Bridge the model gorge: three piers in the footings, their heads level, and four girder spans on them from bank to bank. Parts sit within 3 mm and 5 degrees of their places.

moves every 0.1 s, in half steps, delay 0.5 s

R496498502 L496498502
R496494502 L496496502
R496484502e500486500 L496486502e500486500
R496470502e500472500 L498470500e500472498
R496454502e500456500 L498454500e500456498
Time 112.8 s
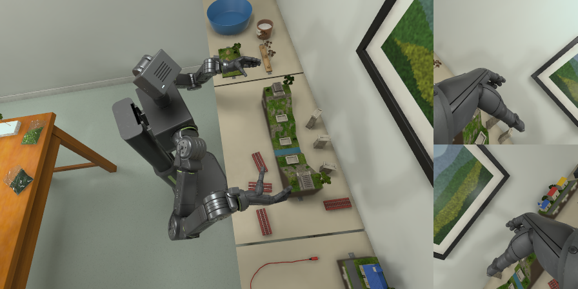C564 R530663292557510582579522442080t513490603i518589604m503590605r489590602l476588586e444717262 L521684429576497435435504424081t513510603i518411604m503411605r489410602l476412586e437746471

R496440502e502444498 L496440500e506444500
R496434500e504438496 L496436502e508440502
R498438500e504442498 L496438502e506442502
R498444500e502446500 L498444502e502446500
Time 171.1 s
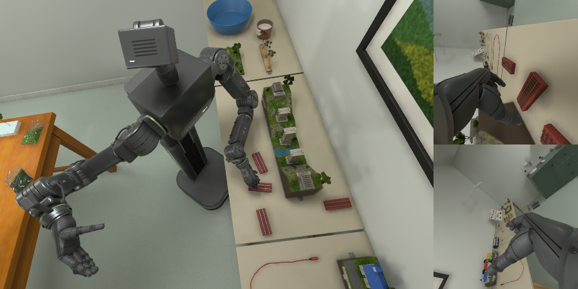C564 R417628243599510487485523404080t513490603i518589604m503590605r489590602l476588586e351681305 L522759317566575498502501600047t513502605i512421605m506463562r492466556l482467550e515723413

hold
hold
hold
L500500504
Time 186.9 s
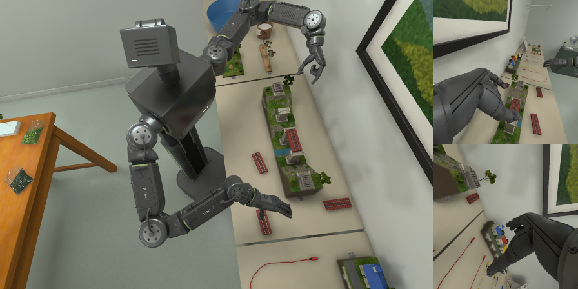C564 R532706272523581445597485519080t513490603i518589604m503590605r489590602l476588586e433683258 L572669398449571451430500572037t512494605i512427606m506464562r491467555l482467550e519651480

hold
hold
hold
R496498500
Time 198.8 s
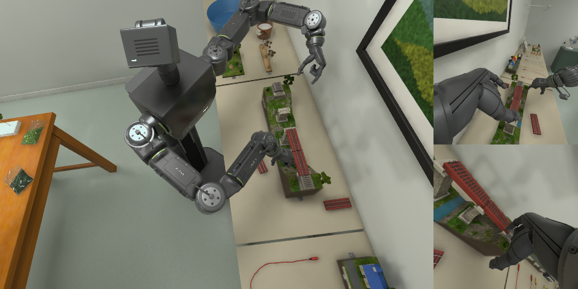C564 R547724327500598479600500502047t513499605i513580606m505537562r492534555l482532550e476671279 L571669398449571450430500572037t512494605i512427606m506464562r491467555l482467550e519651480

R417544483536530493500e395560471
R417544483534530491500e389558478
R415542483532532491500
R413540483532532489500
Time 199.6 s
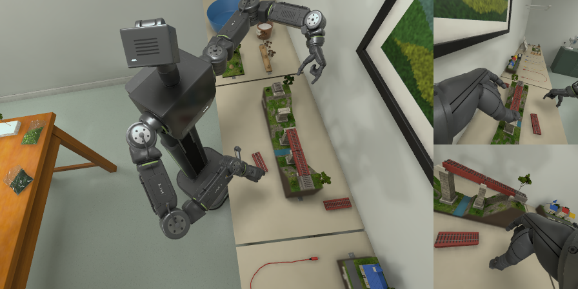C564 R518739322507597523595500470047t513499605i513580606m505537562r492534555l482532550e445687263 L571669398449571450430500572037t512494605i512427606m506464562r491467555l482467550e519651480

R391526480520526487500
R395522481514518490500e394474506
R409516485
R436512488502504498500
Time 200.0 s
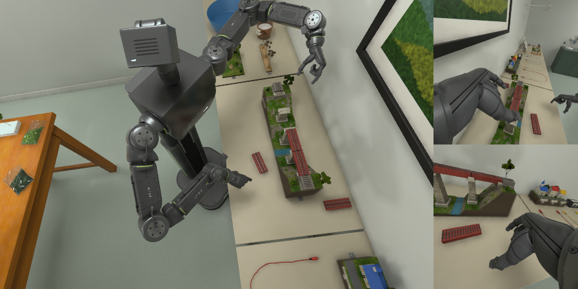C564 R504746320520590538588500452047t513499605i513580606m505537562r492534555l482532550e424693262 L571669398449571450430500572037t512494605i512427606m506464562r491467555l482467550e519651480

R464506495
hold
hold
hold
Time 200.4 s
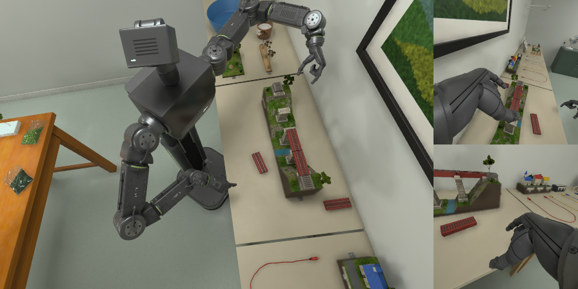C564 R487750317533584543580500439047t513499605i513580606m505537562r492534555l482532550e402693264 L571669398449571450430500572037t512494605i512427606m506464562r491467555l482467550e519651480

hold
hold
B501499505
B502496514
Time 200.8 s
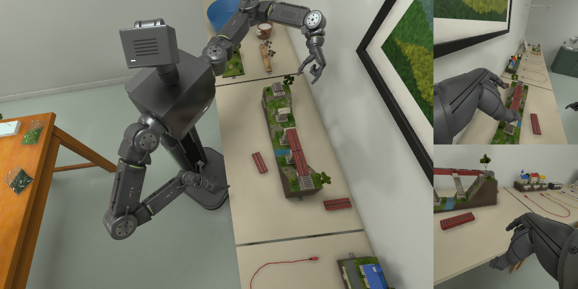C564 R481751316534584543579500439047t513499605i513580606m505537562r492534555l482532550e395689264 L571669398449571451430500572037t512494605i512427606m506464562r491467555l482467550e519651480

B504494524
B506491534
B508489543
B509487551
B510485558
B511483565
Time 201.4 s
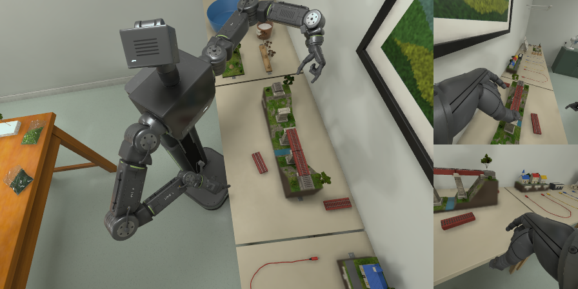C564 R482751316533584544580500440047t513499605i513580606m505537562r492534555l482532550e397689262 L571669399450571450429500571037t512494605i512427606m506464562r491467555l482467550e517651481

B512482571
B514481576
B514480579
B515480581
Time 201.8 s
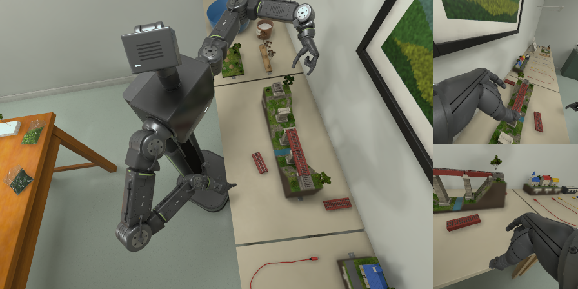C564 R489751317527584547587500450047t513499605i513580606m505537562r492534555l482532550e412689253 L568669410457571444421500561037t512494605i512427606m506464562r491467555l482467550e504651484

B515480582
B515480581
B514480579
B514481576
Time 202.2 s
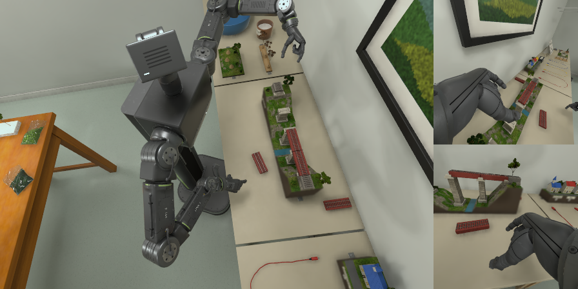C564 R501751320517584552595500469047t513499605i513580606m505537562r492534555l482532550e439689242 L559669428469571436410501544037t512494605i512427606m506464562r491467555l482467550e482651487

B513482573
B512483567
B510485560
B509487553
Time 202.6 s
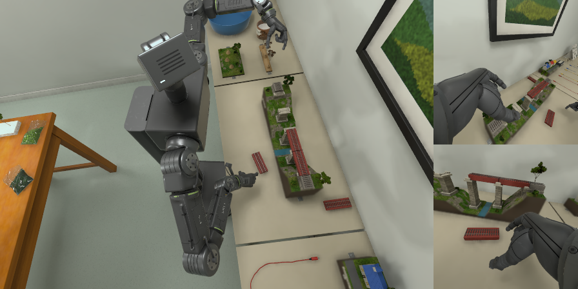C564 R513751326505584554600500490047t513499605i513580606m505537562r492534555l482532550e473689236 L547669443484571431403500524037t512494605i512427606m506464562r491467555l482467550e455651484

B508489545
B506491536
B504493526
B503495517
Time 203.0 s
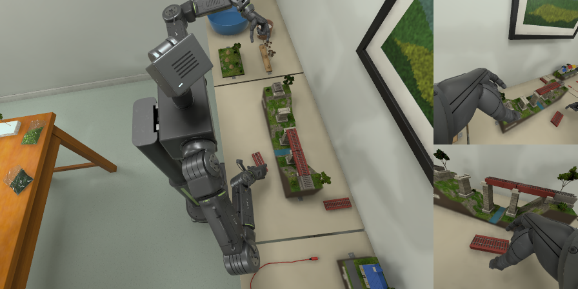C564 R525751336492584554599500515047t513499605i513580606m505537562r492534555l482532550e504689238 L529669458501571429400500499037t512494605i512427606m506464562r491467555l482467550e432651477

R498498498
hold
hold
hold
